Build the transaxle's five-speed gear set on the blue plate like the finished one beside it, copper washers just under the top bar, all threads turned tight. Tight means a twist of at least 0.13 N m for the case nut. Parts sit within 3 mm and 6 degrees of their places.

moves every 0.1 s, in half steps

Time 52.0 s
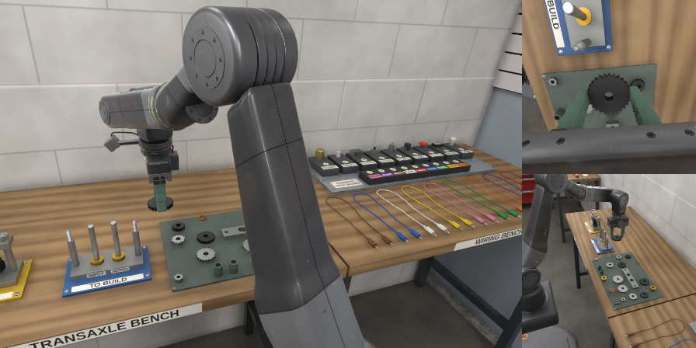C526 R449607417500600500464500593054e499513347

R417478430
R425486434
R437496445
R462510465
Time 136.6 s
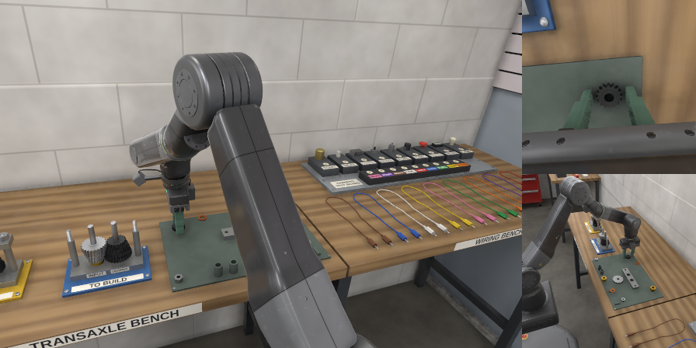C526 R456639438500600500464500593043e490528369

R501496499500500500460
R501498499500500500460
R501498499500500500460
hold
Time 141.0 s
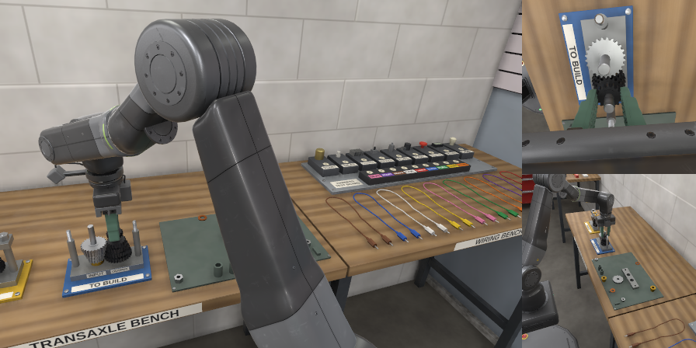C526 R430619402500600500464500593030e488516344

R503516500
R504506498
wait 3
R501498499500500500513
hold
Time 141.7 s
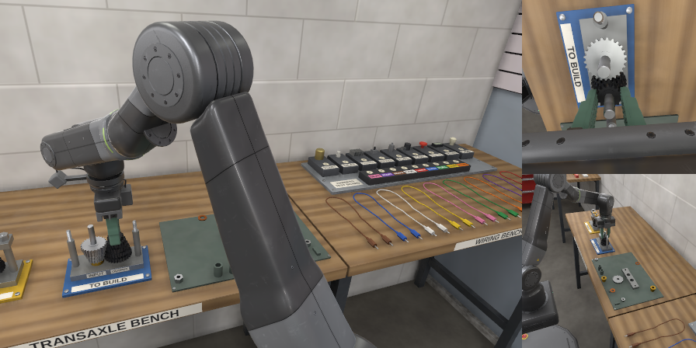C526 R430621402500600500464500593030e487517344

hold
hold
hold
hold
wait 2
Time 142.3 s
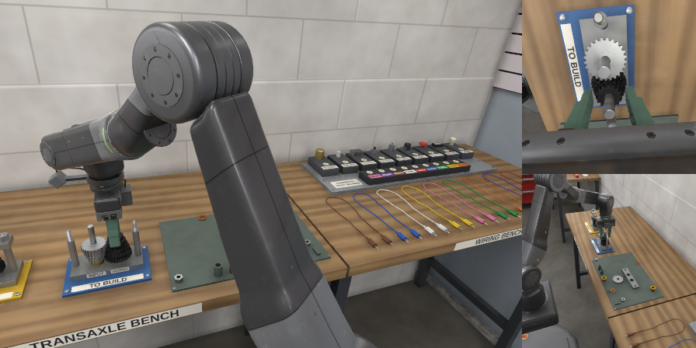C526 R430621402500600500464500593043e487517344

R503478500
R506456500
R514448502
R527456506
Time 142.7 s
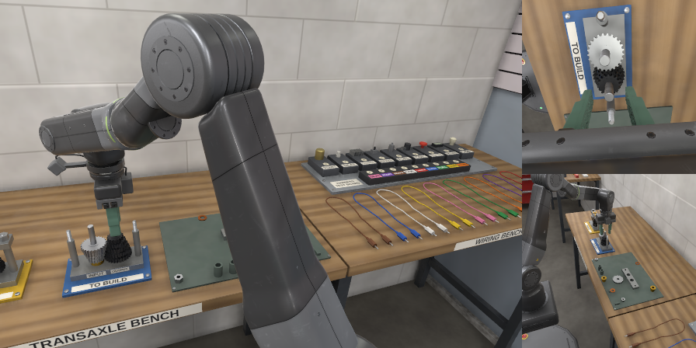C526 R432613402500600500464500593043e490515343

R552468512
R576480518
R592492521
R600502524500500500524
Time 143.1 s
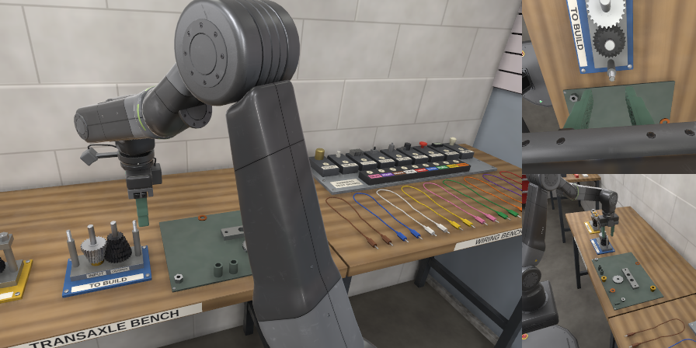C526 R448610406500600500464500593043e499511342

R602512525
R602518525
R602520525
R600522524
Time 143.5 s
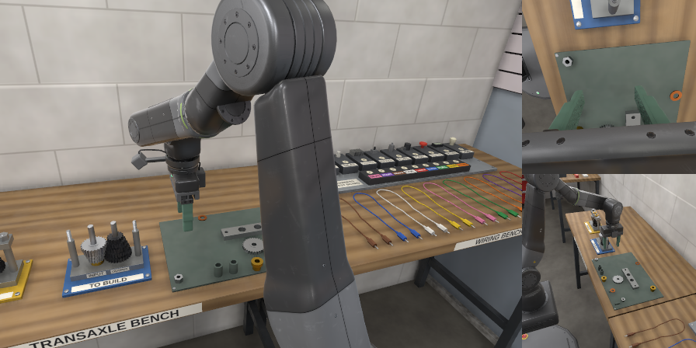C526 R470614412499600500464500593067e508508342

R599526525
R597530524
R597532524
R596534522
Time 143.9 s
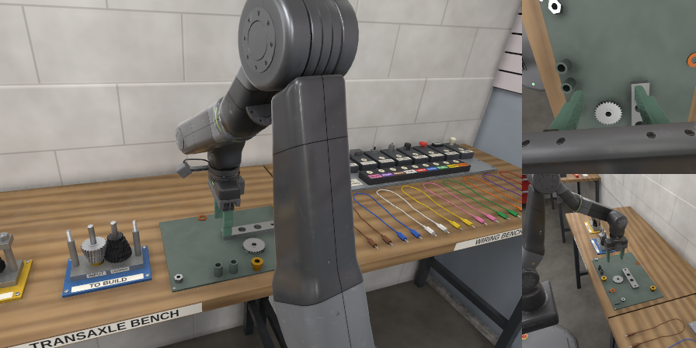C526 R491621418499600500464500593067e514508346

R593538523
R586542521
R564538515
R540532509
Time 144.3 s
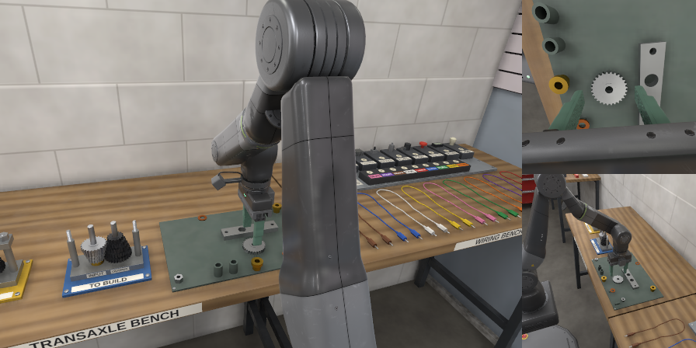C526 R507630422499600500464500593067e518509353

R519518503
hold
hold
hold
hold
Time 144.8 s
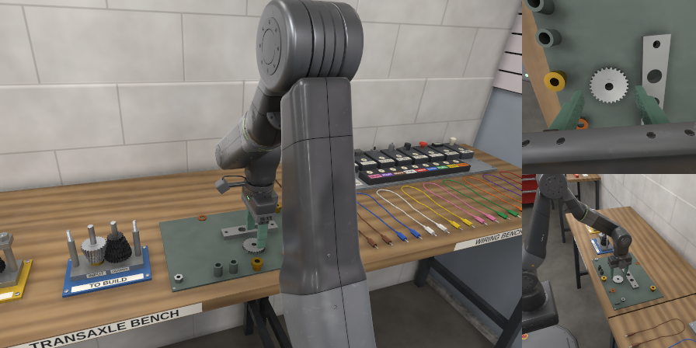C526 R508631422500600500464500593067e518510354

hold
R499498499
hold
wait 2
R500516497
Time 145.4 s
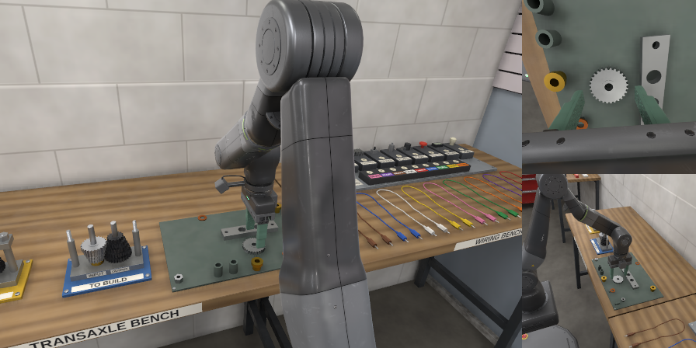C526 R508631422500600500464500593067e518510354

R497532497
R497534497
R499524499
R501514499
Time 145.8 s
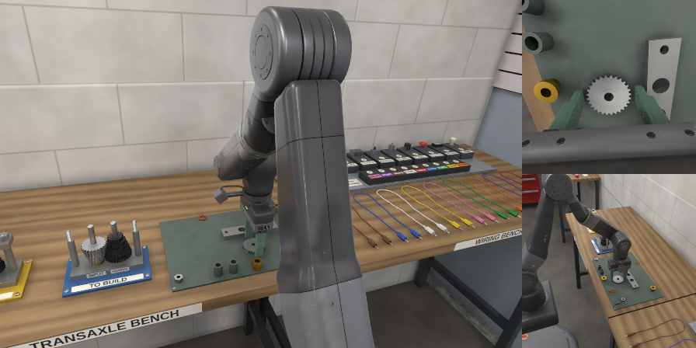C526 R507638422500600500464500593067e516512358

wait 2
R500498497500500500460
R500498497500500500460
R501498499500500500460
hold
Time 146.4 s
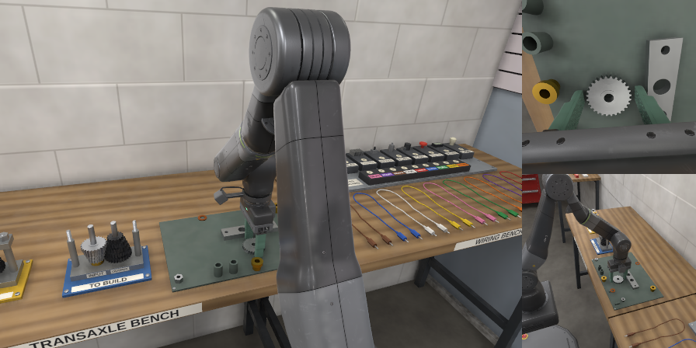C526 R507638422500600500464500593059e516513359

R501498499500500500460
R500498497500500500490
R500498497500500500490
R501498499500500500490
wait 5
R497478497
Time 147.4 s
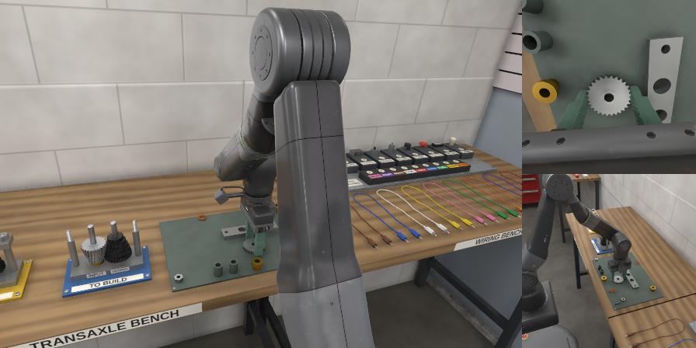C526 R507638422500600500464500593054e516513359

R493458496
R476442491
R454438485
R432438479
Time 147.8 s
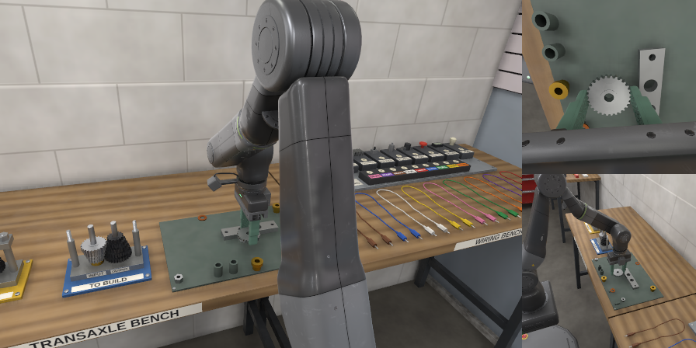C526 R502628420500600500464500593054e517509351

R417442476
R411450473
R408454473
R407460472
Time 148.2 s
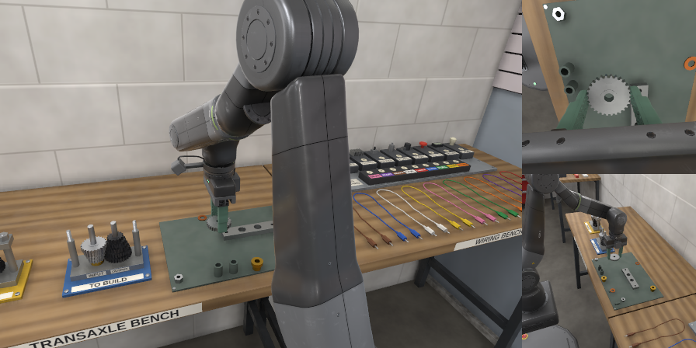C526 R483617415500600500464500593054e513507344

R404462472
R404464472
R404468472
R404470472
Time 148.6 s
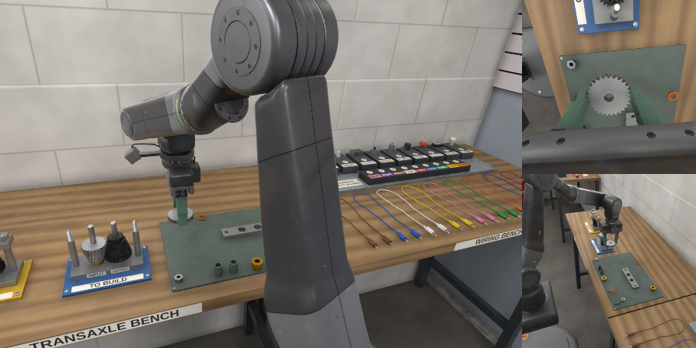C526 R462609409500600500465500593054e507508341

R402472471
R402476471
R402480471
R402484471
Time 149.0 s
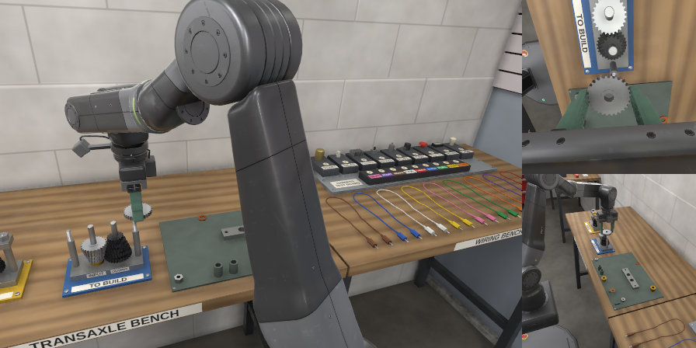C526 R441604403500600500464500593054e498511340

R404488472
R415500474
R432510479
R460518488
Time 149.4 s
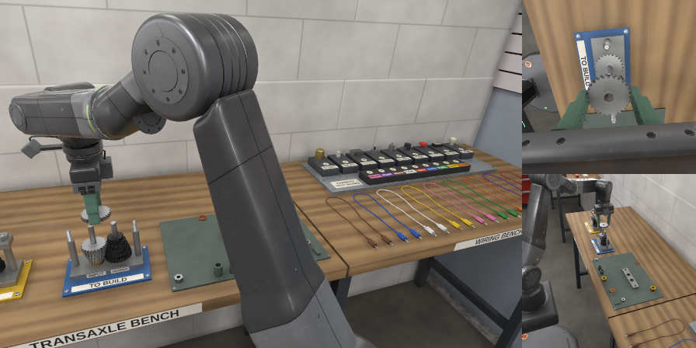C526 R422605398500600500464500593054e488515340

R484522494
R500514497
hold
hold
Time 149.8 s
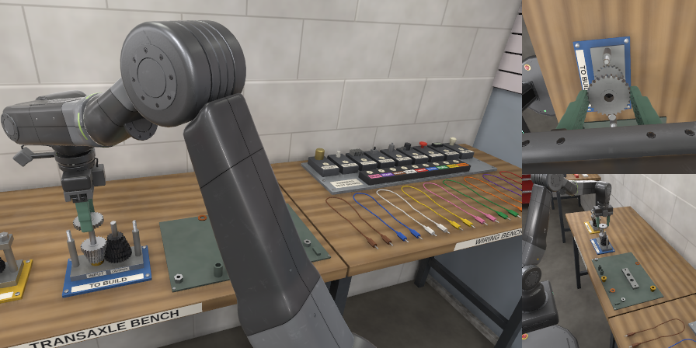C526 R420608397500600500464500593054e486517341

hold
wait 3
R506496500
hold
hold
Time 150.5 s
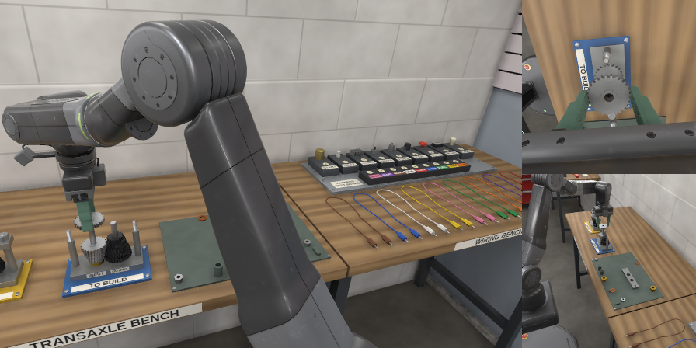C526 R420608397500600500464500593054e486517341

hold
R503506497
R504514498
R504510498
hold
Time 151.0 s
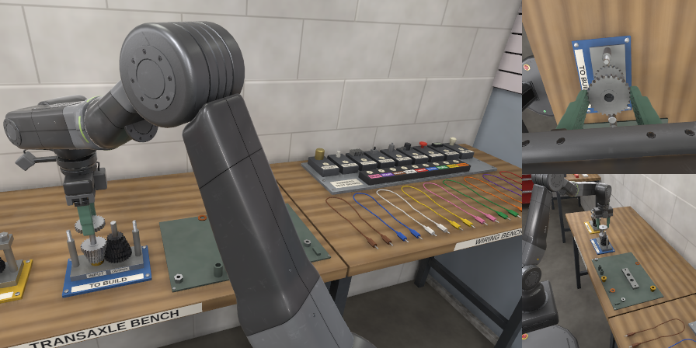C526 R420610397500600500464500593054e485517341

hold
R501514499
R501532499
R501540499
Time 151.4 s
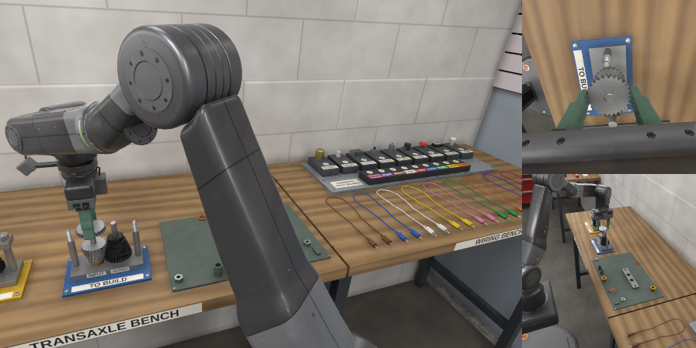C526 R420614397500600500464500593054e484518342

R503536500
R504530498
R504518498
hold
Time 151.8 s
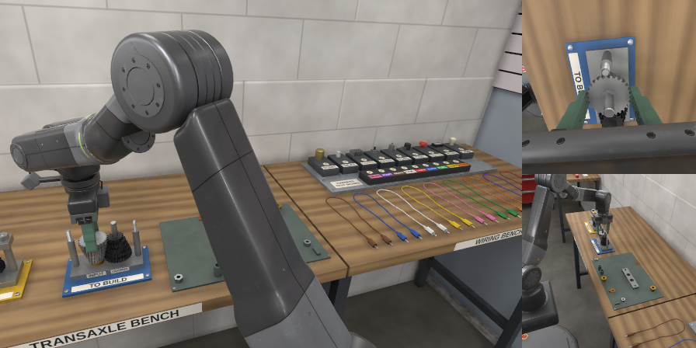C526 R420621397500600500464500593054e482519343

R503498500
hold
hold
R501498499500500500513
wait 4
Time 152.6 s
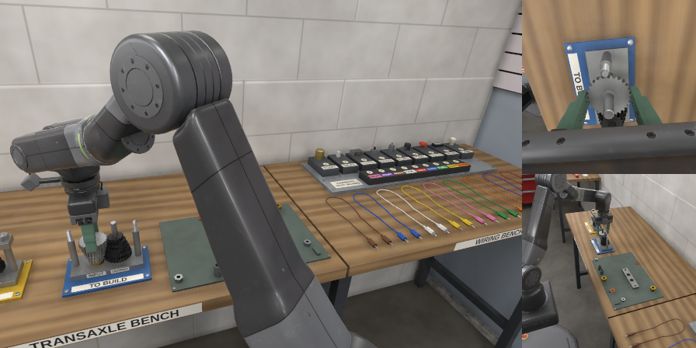C526 R420621397500600500464500593054e482520343

hold
hold
R504498498
hold
hold
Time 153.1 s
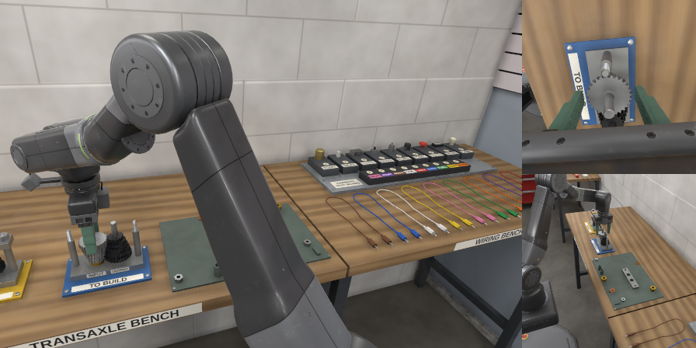C526 R420621397500600500464500593067e482520343

hold
R501476499
R503454500
R510440507
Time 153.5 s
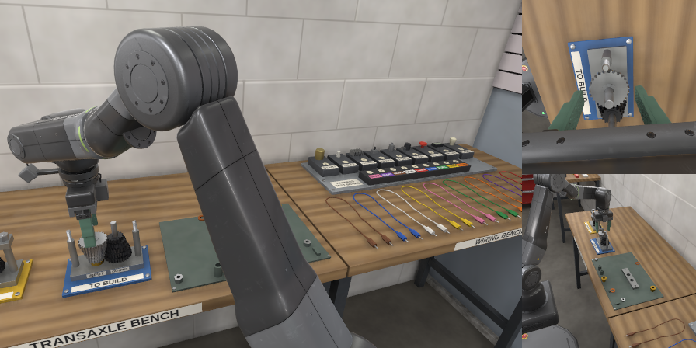C526 R420615398500600500464500593067e483518342

R519438515
R531448531
R543464545
R558484558
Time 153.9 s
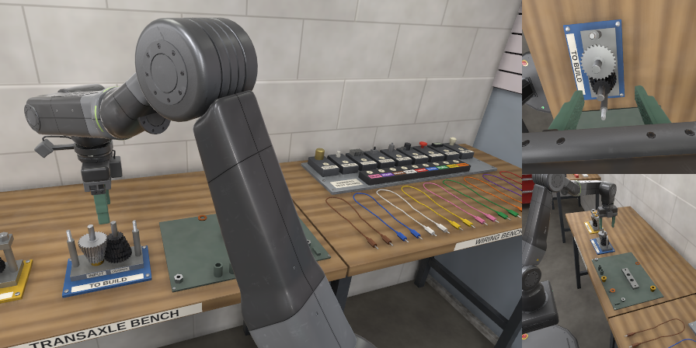C526 R426606404500600500464500593067e488516343

R568498568500500500471
R571510573
R571518573
R570526572
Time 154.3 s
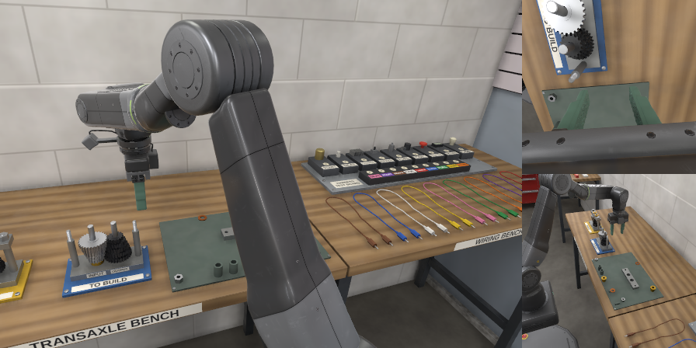C526 R442609421500600499464501593042e493517351

R570530569
R568534568
R567536566
R564542566
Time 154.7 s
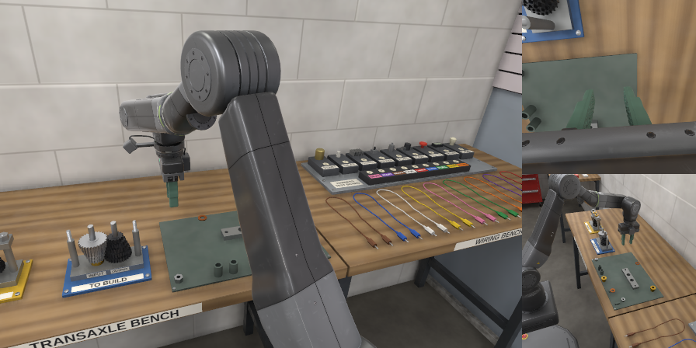C526 R456617436500600499464501593038e496520360

R564544566
R562548562
R558550558
R542544543
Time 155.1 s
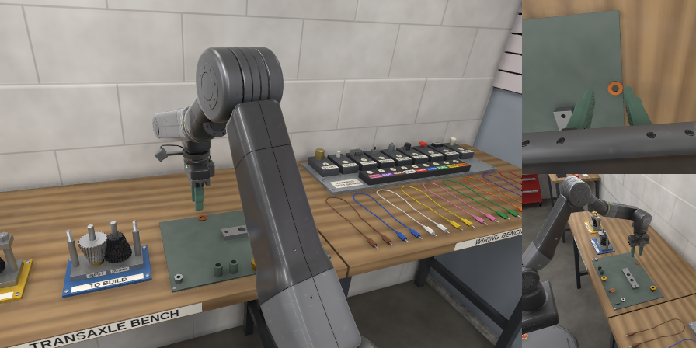C526 R469628450500600499464501593038e498526371

R525534526
R513518509
hold
hold
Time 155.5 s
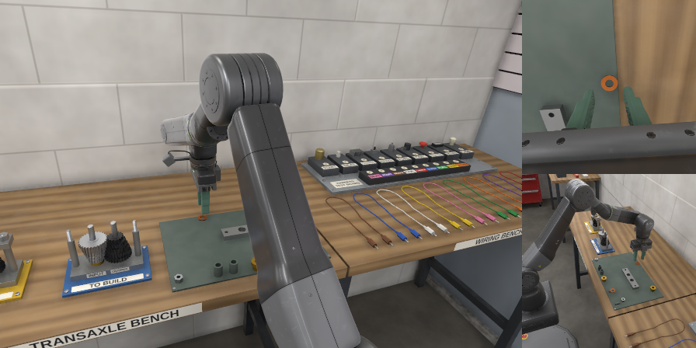C526 R471631452500600500464500593038e498528375

hold
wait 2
R499500499
hold
R499498499
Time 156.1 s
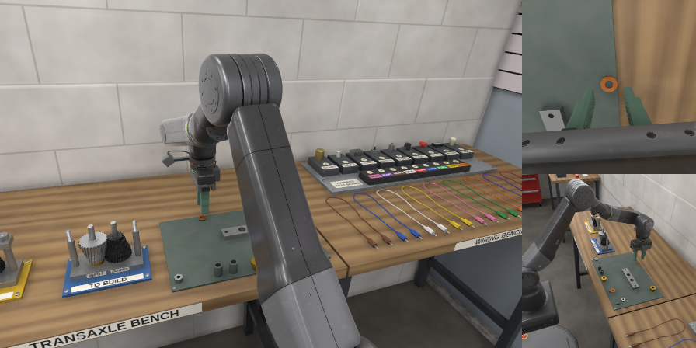C526 R471631452500600500464500593038e498528375

hold
hold
hold
R500518497
R498534496
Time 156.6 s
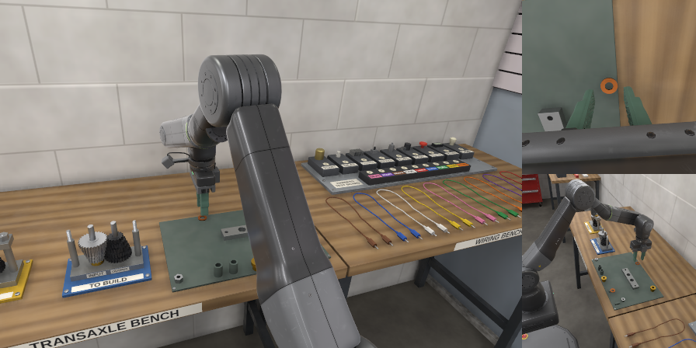C526 R470634452500600500464500593038e498529375

R499532499
R500520500
R501514499
R503512497
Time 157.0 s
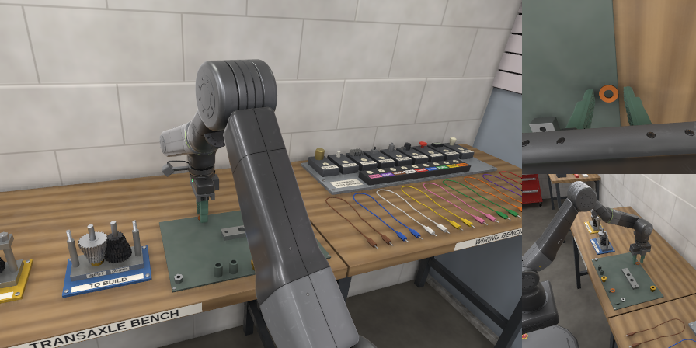C526 R470639452500600500464500593038e496531377

hold
hold
R500498497501500501462
hold
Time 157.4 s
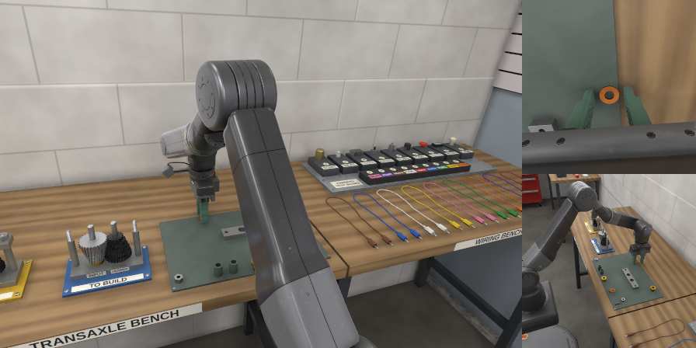C526 R470639452500600500464500593038e496531377

R501498499500500500500
hold
hold
hold
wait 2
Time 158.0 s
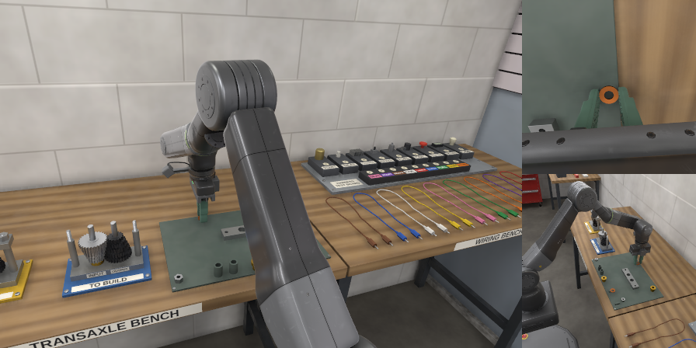C526 R470639452500600500464500593025e496531377

R500480497
R497458494
R486440482
R474434466
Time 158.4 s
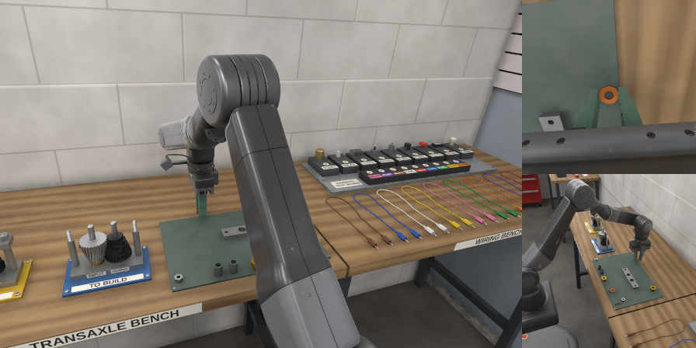C526 R469632450500600500465500594025e497528374

R461434448
R452438437
R447446430
R446452429
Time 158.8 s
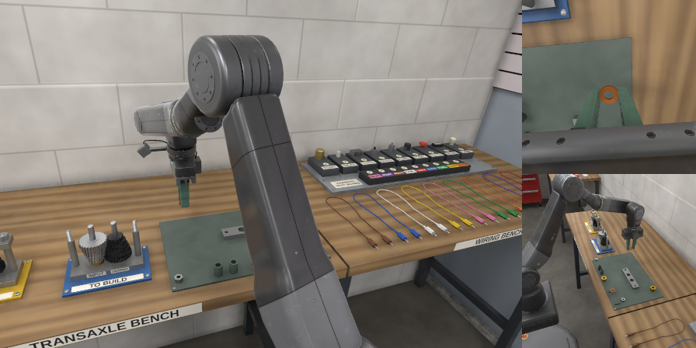C526 R459619438500600500465500593025e497521362

R446456426
R441460425
R441464422
R441468422
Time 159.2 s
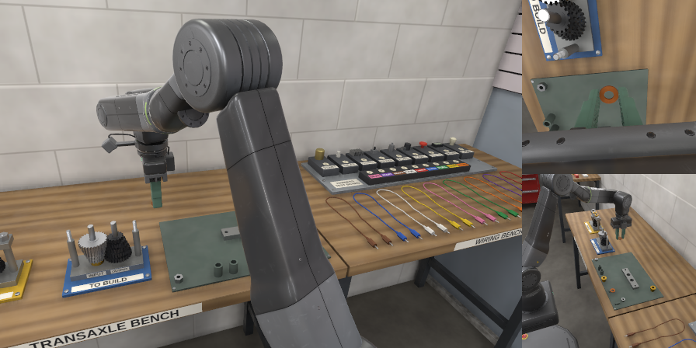C526 R446610422500600500464500593025e495516351

R441472422
R441478425
R447488433
R459498447
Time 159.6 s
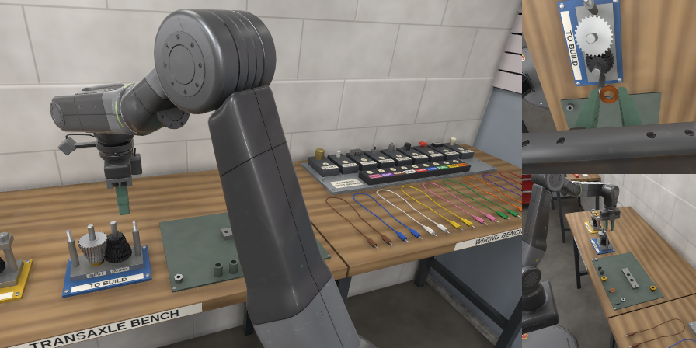C526 R434606406500600500464500593025e493514343

R477510466
R492518485
hold
hold
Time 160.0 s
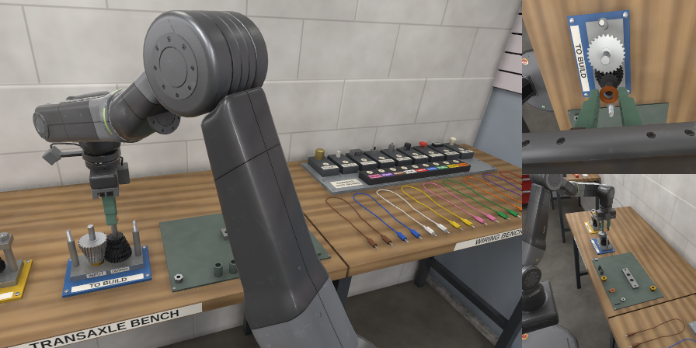C526 R430609402500600500464500593025e491514342

R501498499
hold
R503500500
R504506498
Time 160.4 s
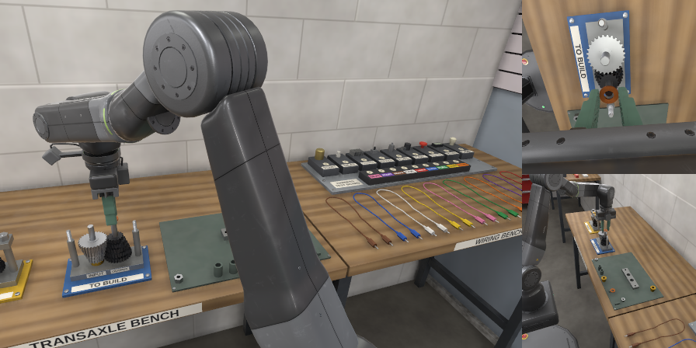C526 R430609402500600500464500593025e491514342

R504514498
hold
R503502500
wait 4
R504498498
hold
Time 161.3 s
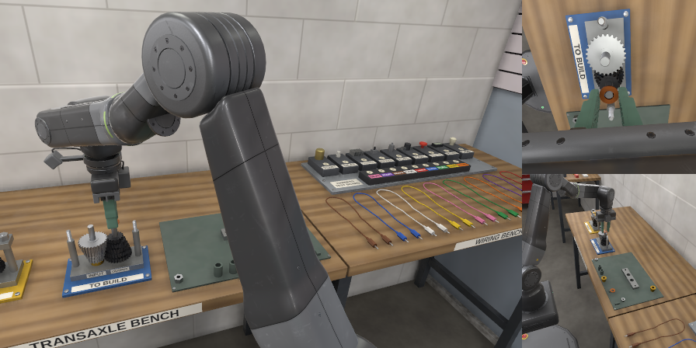C526 R430611402500600500464500593025e491514342

hold
hold
R503520500
R503540500
R501542499
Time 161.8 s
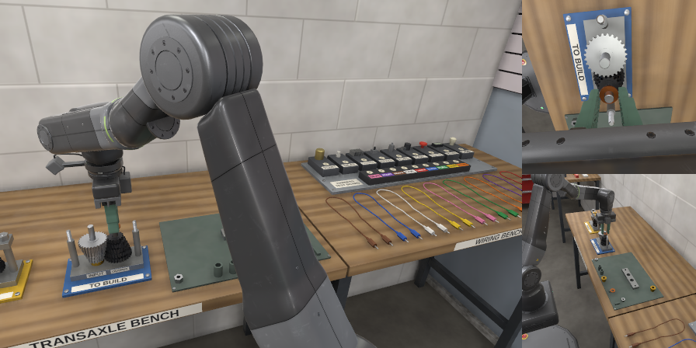C526 R431615402500600500464500593025e489515343

R501526499
R503510497
R504502498
hold
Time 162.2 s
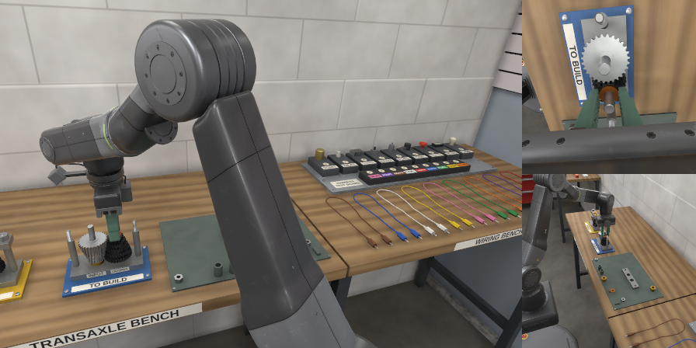C526 R431619402500600500464500593025e488516344

hold
R501498499500500500511
hold
hold
hold
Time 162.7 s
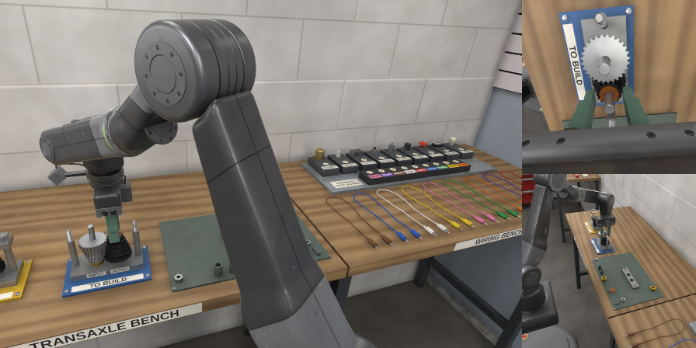C526 R430619402500600500464500593036e488516344

hold
hold
R504476498500502500500
R508454500500506500500
R523442502500512500500
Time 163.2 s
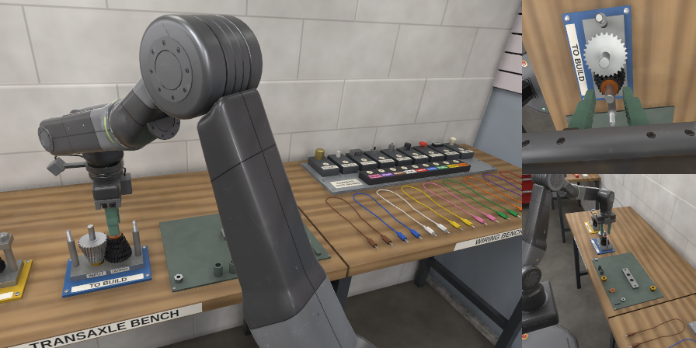C526 R431613402500600500467500595036e490515343

R541446505500520500500
R570458509500528500500
R593474511500534500503
R605488512500538500500
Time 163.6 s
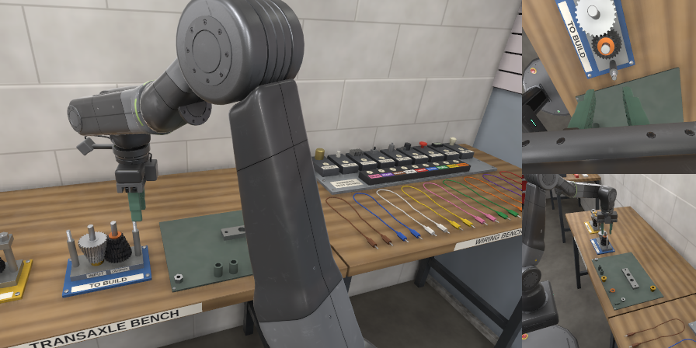C526 R447606404500600500489500599036e500510340

R608500512500540500500
R610508513500542500500
R610514513501542499500
R608520515501540499500
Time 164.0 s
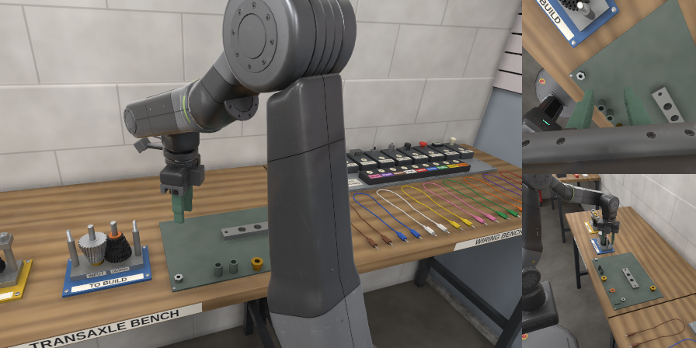C526 R470608407500600500520500598039e512506337

R607524513500540500500
R607526513500540500500
R607528513501540499500
R605530512500540497500
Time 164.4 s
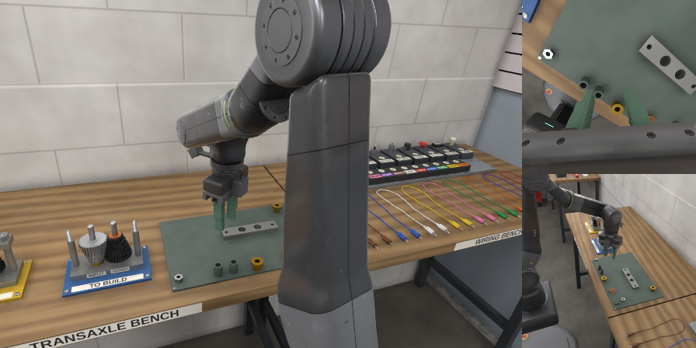C526 R493614410500600500548500588039e519504337

R604534514499540499500
R603536512500538500500
R603540512501538499500
R600542512501538499500
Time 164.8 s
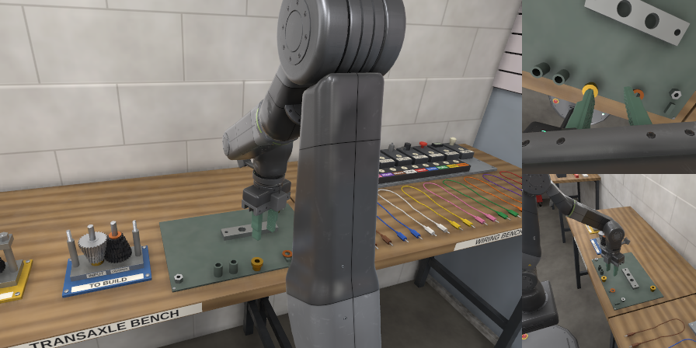C526 R515623413499600500572500570039e524505341

R593544511501538499500
R571542508500530500500
R546534506500520500500
R521518503500510497500
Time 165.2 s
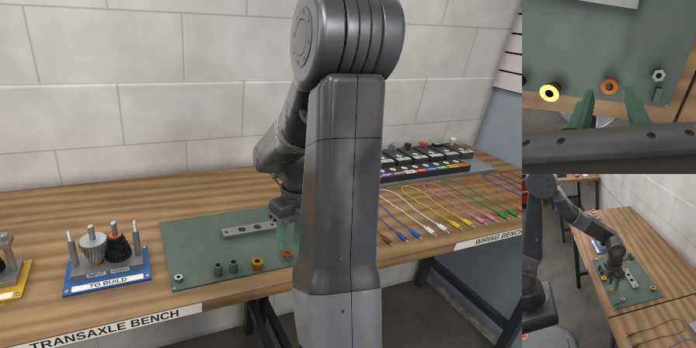C526 R529631415499600500584501554039e527507349

R506506500
hold
hold
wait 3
R497498497
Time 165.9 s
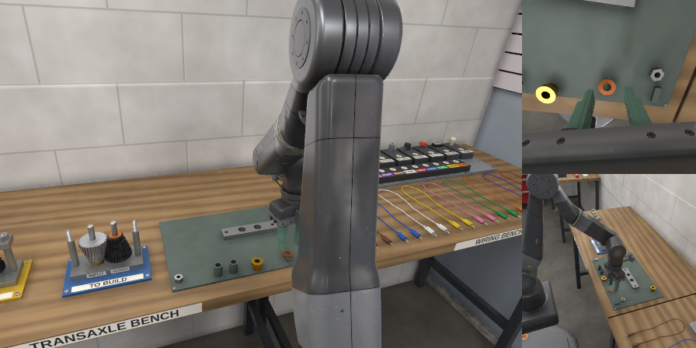C526 R529631415500600500584500554039e527507350

hold
hold
hold
R499512499
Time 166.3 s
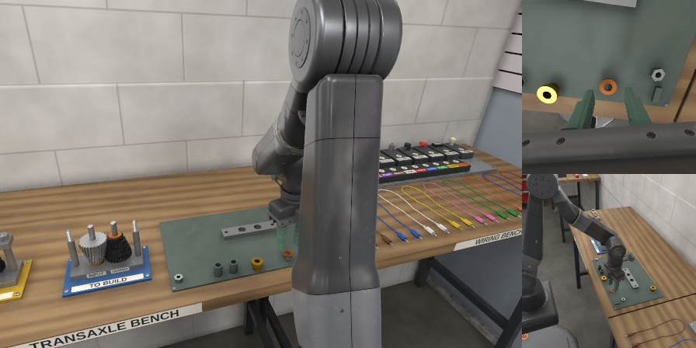C526 R529631415500600500584500554039e527507350

R499524499
R499522499
R499516499
R500512497
